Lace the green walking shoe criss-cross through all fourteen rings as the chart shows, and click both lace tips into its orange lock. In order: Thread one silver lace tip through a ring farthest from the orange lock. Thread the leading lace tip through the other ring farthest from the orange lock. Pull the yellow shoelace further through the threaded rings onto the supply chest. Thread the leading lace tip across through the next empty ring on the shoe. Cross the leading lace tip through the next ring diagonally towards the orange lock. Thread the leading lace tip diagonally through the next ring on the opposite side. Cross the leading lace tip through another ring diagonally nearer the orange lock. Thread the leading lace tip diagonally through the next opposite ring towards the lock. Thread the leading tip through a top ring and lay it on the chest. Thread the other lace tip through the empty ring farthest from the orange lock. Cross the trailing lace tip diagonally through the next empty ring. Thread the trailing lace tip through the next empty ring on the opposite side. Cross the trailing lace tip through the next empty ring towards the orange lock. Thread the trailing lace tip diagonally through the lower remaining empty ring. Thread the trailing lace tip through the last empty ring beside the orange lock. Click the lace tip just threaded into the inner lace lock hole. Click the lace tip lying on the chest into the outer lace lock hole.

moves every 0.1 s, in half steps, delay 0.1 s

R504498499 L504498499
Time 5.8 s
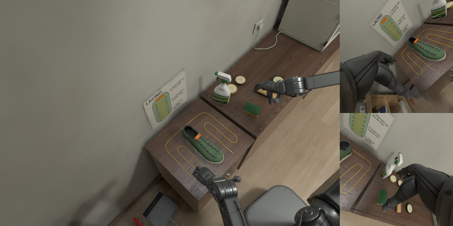C560 R588737403500600500442500582081t513490603i518589604m503590605r489590602l476588586e679689385 L513749308500600500558500419080t513510603i518411604m503410605r489410602l476412586e547708216

R504494499 L504494499
R504480499e498484501 L504480499e498484501
R503462501e498466501 L502462499e498466501
R503444501e498450501 L502442499e499450503
R504434500e497444499 L504434499e499444503
R504436499e499444498 L504434499e499444503
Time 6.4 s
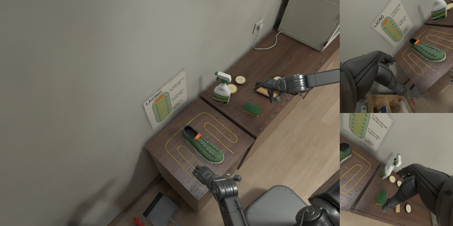C560 R588731403500600500442500581081t513490603i518589604m503590605r489590602l476588586e679682385 L513743308500600500558500419080t513510603i518411604m503410605r489410602l476412586e547701216

R504442499e497446499 L504440499e499448503
R504446499e498448501 L504446499e496450501
R502452499e499448503 L504452499e496448501
R504462499e497454503 L504462500e498454501
L504478500
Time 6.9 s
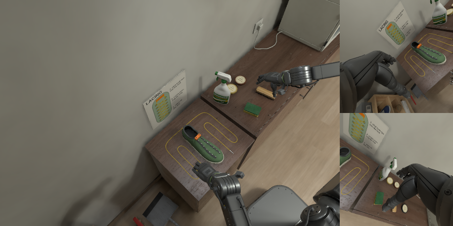C560 R588720403500600500442500581081t513490603i518589604m503590605r489590602l476588586e679672385 L513732308500600500558500419080t513510603i518411604m503410605r489410602l476412586e547691216

hold
hold
R503498501
hold
hold
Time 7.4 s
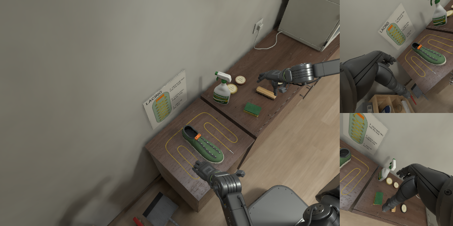C560 R588718403500600500442500582081t513490603i518589604m503590605r489590602l476588586e679670385 L514730308500600500558500419080t513510603i518411604m503410605r489410602l476412586e547689216

hold
B504506504
B512517512
B520529520
B526539527
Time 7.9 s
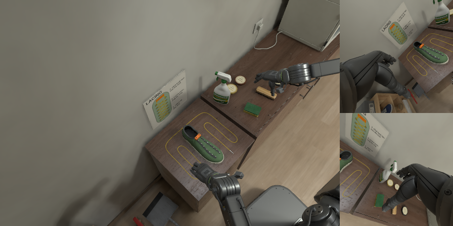C560 R579718401499600500439500580081t513490603i518589604m503590605r489590602l476588586e667670386 L507729304500600500561500420080t513510603i518411604m503410605r489410602l476412586e541689213

B531546532
B533548534
B531546533
B527540529
B521531522
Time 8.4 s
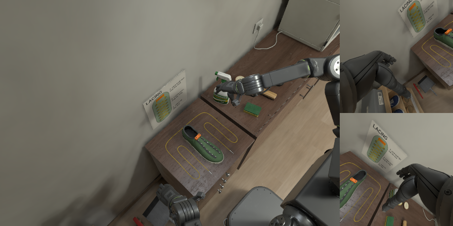C560 R533718388501600500431500572081t513490603i518589604m503590605r489590602l476588586e626670384 L473730284501600500570499428080t513510603i518411604m503410605r489410602l476412586e521689198

B513519514
hold
hold
hold
L502498499
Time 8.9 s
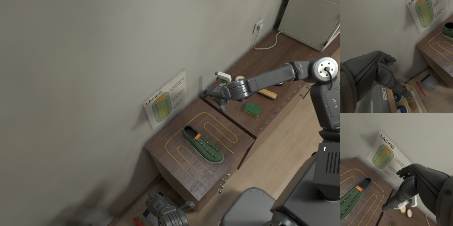C560 R526718386500600500429500570081t513490603i518589604m503590605r489590602l476588586e618670384 L469729279500600500571500430080t513510603i518411604m503410605r489410602l476412586e517689194

hold
hold
hold
hold
hold
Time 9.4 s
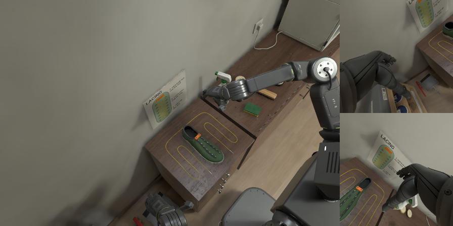C560 R525718385500600500429500570081t513490603i518589604m503590605r489590602l476588586e617670384 L468730279501600500571500430080t513510603i518411604m503410605r489410602l476412586e517689195

hold
hold
hold
hold
Ri499500500m500492500r500497501
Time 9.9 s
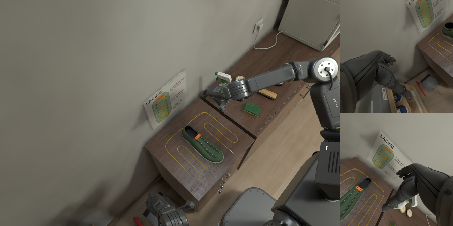C560 R525718385500600500429500570081t513490603i518589604m503590605r489590602l476588586e617670384 L468730279500600500571500430080t513510603i518411604m503410605r489410602l476412586e517689195

Ri497500500m500471494r500480500l501490505
Ri496500500m501453476r501451484l504464503
Ri496500500m502457464r502449462l506447484
Rm502476467r502466456l505456462
Rm501492481r501489470l502480462
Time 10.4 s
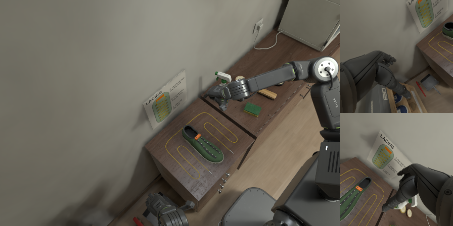C560 R526718386500600500429500570062t513490603i513589604m505540578r491537578l481542582e617670384 L468730279500600500571500430080t513510603i518411604m503410605r489410602l476412586e517689195

Rr501499489
Rm500499495l500501493
Rr500501497l500500497
R500504489491502504500m500500497
R492516469474504510500
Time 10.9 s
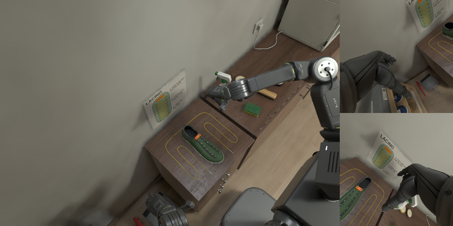C560 R525718385500600499429501570060t513489603i513588604m505536563r492534557l482532550e617670384 L468730279500600500571500430080t513510603i518411604m503410605r489410602l476412586e517689195

R482530438447510519500r500500499
R475536404416518526500
R468528375384528533500e503568542
R468506358350542533500e508586548
R469472360320558528500
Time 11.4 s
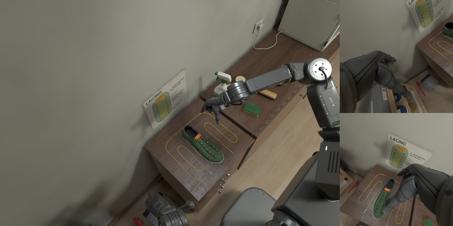C560 R519724364479581445436531571060t513489603i513588604m505536562r492534556l482532550e618680390 L468730279500600500571500430080t513510603i518411604m503410605r489410602l476412586e517689195

R475432385289574516500
R482400438264584500500
R489384511242588483500e548650546
R502394592225588468500e564658537
R517430663215582457500e576658524
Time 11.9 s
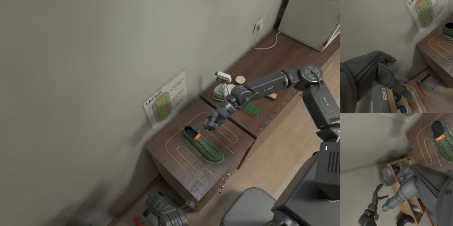C560 R512704350436470429457590501060t513489603i513587604m505536562r492534556l482532550e623699398 L468730279500600500571500430080t513510603i518411604m503410605r489410602l476412586e517689195

R537490715209576453500
R560556736208570455500
R587618728214568461500e604620487
R610664698230570468500
R627688654250572475500
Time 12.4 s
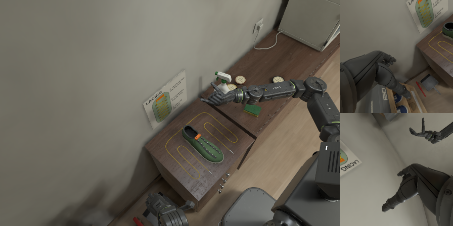C560 R524713400423500564439473426060t513489603i513587604m505536562r492534556l482532550e645730399 L468730279500600500571500430080t513510603i518411604m503410605r489410602l476412586e517689195

R637694609274576481500
R640684566302578483500e591542469
R635662531332576482500e576528470
R623634506362570481500e565516474
R604606492390562483500e552508480
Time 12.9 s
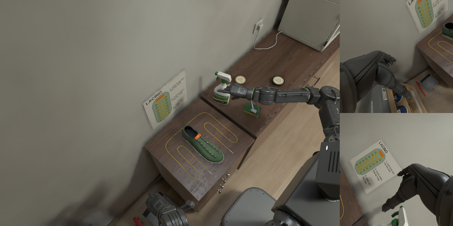C560 R551750414456584530423447535060t513489603i513587604m505536562r492534556l482532550e663738393 L468730279500600500571500430080t513510603i518411604m503410605r489410602l476412586e517689195

R582576485419548485500e537502485
R557550486446534489500
R533526491471520492500
hold
hold
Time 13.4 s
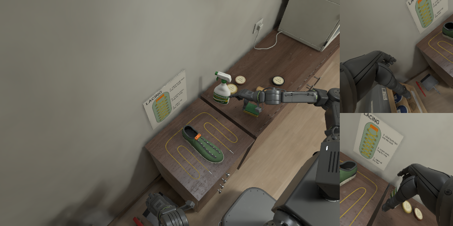C560 R562761411466594505432472568060t513489603i513588604m505536562r492534556l482532550e669738391 L468730279500600500571500430080t513510603i518411604m503410605r489410602l476412586e517689195

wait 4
R504498499
hold
hold
R504498499
hold
hold
hold
Li499500500m500511500r500504501
Li497500500m500533492r500524499l501513505
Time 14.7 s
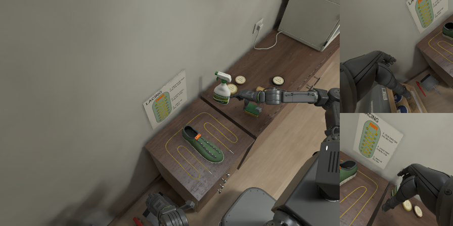C560 R563761410466594505432472568060t513489603i513588604m505536562r492534556l482532550e669738391 L468730279500600500571500430080t513510603i518411604m503411605r489410602l476412586e517689195

Li496500500m501548473r501551481l504539502
Li496500500m502540461r502551460l506554481
Lm502521466r503530456l505541462
Lm501506481r502508470l503517463
hold
